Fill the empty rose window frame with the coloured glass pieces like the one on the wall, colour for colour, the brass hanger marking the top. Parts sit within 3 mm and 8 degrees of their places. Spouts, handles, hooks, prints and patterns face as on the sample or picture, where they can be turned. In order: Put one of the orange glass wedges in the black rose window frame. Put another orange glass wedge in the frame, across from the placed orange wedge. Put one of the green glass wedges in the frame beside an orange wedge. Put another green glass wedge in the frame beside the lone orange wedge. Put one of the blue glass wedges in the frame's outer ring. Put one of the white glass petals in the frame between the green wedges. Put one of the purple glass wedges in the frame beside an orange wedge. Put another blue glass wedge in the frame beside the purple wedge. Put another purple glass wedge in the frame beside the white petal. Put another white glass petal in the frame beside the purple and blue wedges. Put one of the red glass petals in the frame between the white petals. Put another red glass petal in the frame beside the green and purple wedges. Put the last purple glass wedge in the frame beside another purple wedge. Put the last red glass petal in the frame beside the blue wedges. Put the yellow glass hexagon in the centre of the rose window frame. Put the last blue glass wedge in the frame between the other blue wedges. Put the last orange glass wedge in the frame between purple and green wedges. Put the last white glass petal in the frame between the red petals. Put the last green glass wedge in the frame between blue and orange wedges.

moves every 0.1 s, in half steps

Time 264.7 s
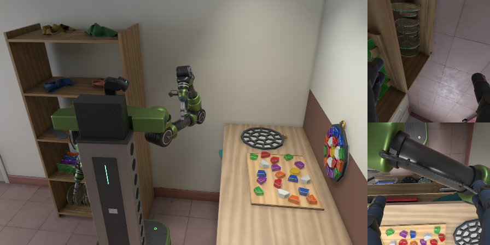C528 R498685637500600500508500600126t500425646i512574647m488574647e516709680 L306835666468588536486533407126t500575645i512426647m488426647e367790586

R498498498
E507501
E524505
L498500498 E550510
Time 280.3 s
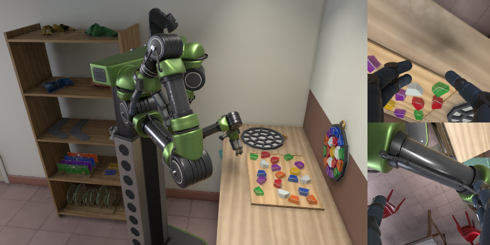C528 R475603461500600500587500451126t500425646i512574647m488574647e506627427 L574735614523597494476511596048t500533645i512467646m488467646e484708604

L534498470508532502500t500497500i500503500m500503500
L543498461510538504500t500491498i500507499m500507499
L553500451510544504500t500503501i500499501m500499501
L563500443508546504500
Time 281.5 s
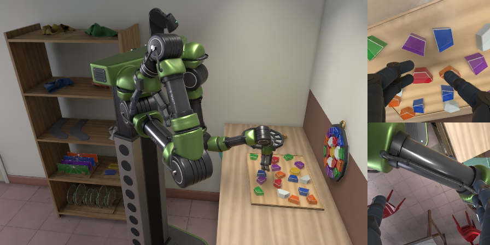C528 R475603461500600500587500451126t500425646i512574647m488574647e506627427 L613738577511599495554498584044t500531645i512470647m488470647e521711599

L597510411504546504500
L595510411504546504500
L593512413504546502500
L591512415504546502500
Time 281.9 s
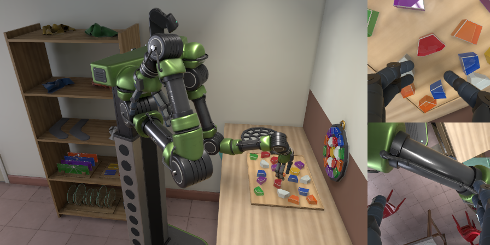C528 R475603461500600500587500451126t500425646i512574647m488574647e506627427 L630740561507600496576497565044t500531645i512470647m488470647e537707591

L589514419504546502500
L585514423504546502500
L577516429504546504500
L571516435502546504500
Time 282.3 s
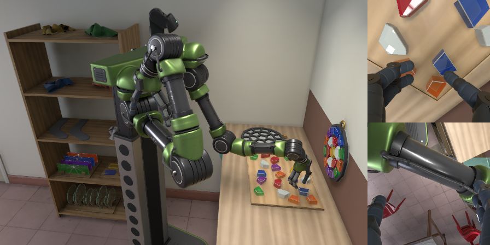C528 R475603461500600500587500451126t500425646i512574647m488574647e506627427 L645743547503600499591498541044t500531645i512470647m488470647e551701582

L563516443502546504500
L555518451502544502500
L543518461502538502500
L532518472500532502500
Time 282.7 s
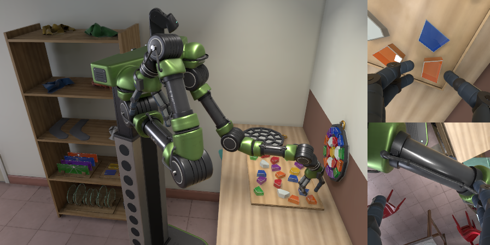C528 R475603461500600500587500451126t500425646i512574647m488574647e506627427 L655746538500600500599500516044t500531645i512470647m488470647e560694577

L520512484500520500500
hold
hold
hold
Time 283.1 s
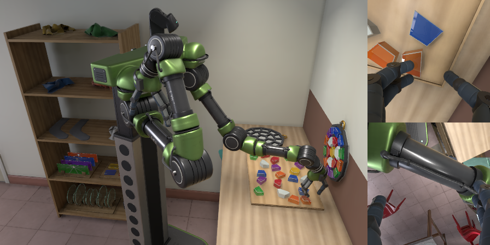C528 R475603461500600500587500451126t500425646i512574647m488574647e506627427 L657748536500600500600500510044t500531645i512470647m488470647e563691576

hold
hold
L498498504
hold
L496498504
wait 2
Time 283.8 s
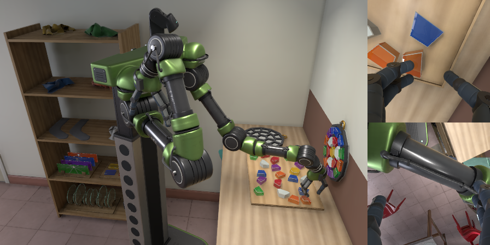C528 R475603461500600500587500451126t500425646i512574647m488574647e506627427 L657748536500600500599500510044t500531645i512470647m488470647e562692576

hold
L492496502500490500500
L486496502500476500500
L476494502500464500500
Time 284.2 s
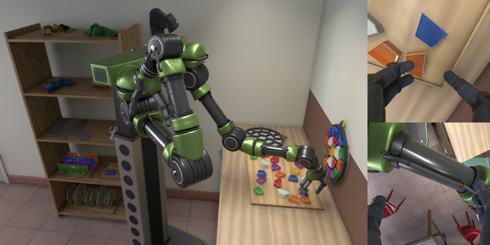C528 R475603461500600500587500451126t500425646i512574647m488574647e506627427 L655747537500600500598500519044t500531645i512470647m488470647e562692576

L470492502500458500500
L464492502500454500500
L460492503500454500500
L458494503500454500500
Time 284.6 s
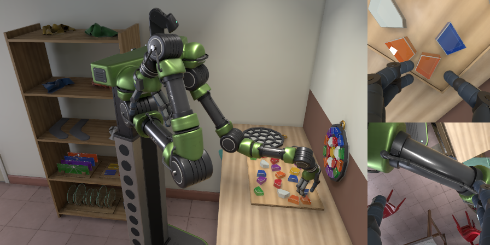C528 R475603461500600500587500451126t500425646i512574647m488574647e506627427 L649746537501600500589499545044t500531645i512470647m488470647e559693574

L456496503500454502500
L456498505500452502500
L458498503500452500500
L460500505500454500500
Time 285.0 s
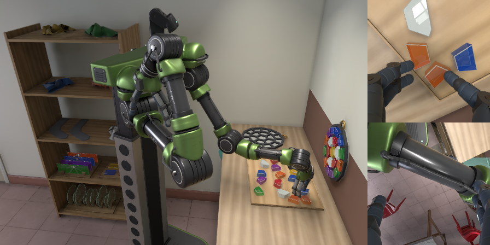C528 R475603461500600500587500451126t500425646i512574647m488574647e506627427 L641746537500600500572500569044t500531645i512470647m488470647e557695573

L464502504500454500500
L470506502500458502500
L476508502500466502500
L486506502500478502500
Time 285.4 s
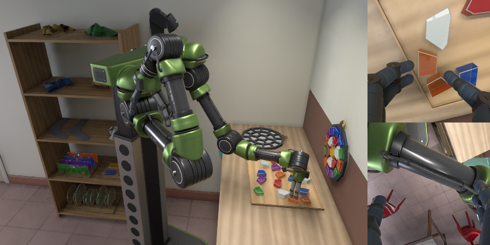C528 R475603461500600500587500451126t500425646i512574647m488574647e506627427 L636747537500600500554500584044t500531645i512470647m488470647e556695572

hold
hold
hold
L498520502
L498538502500498500500
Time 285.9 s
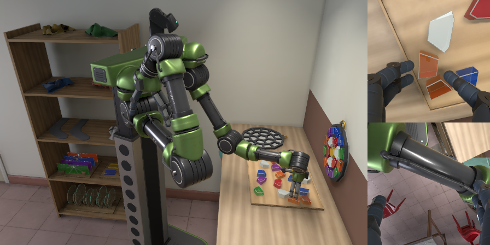C528 R475603461500600500587500451126t500425646i512574647m488574647e506627427 L636748537500600500551500586044t500531645i512470647m488470647e556694572

L498544502
L498532502t500496500i500505500m500505500
L500520502t500495500
L498510502i500505500m500505500
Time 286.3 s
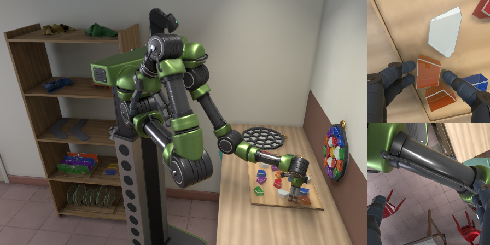C528 R475603461500600500587500451126t500425646i512574647m488574647e506627427 L636755537499600500550500586038t500529645i512473647m488473647e556694572

Lt500495500i500505500m500505500
Lt500495500i500505500m500505500
Lt500495500i500505500m500505500
Lt500498499i500502499m500502499
Lt500495498i500504498m500504498
L500498502t500491497i500507498m500507498
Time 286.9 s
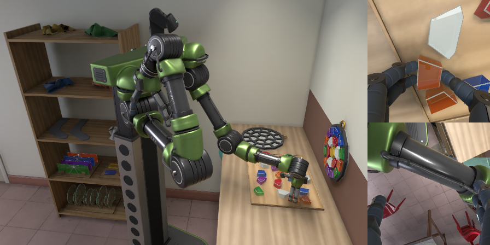C528 R475603461500600500587500451126t500425646i512574647m488574647e506627427 L636756537500600500550500586031t500525645i512477646m488477646e556694572

L500488502t500490497i500507498
L500476502m500508498
L498458502i500508498
L498450506
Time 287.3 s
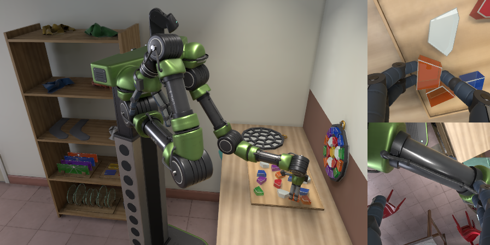C528 R475603461500600500587500451126t500425646i512574647m488574647e506627427 L636751537500600500550500586030t500524645i512477646m488477647e556694572

L498452522500498500500
L499462546500496500500
L497474578500492500500
L497480604500490500500
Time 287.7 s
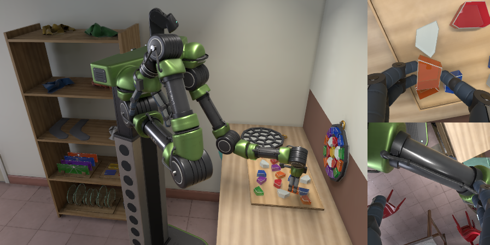C528 R475603461500600500587500451126t500425646i512574647m488574647e506627427 L636745546500600500548500588030t500524645i512477646m488477647e555697576

L498484624500486500500
L496488632500484500500
L496490636500482500500
L496492636502480500500
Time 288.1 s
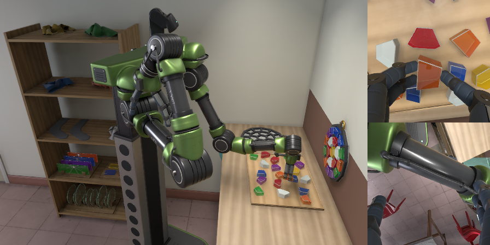C528 R475603462500600500587500451126t500425646i512574647m488574647e506627427 L635743569500600499539501592030t500524645i512477646m488477647e551701586

L498494636502480500500
L498496636502478500500
L496498636500478500500
L496498636500478500500
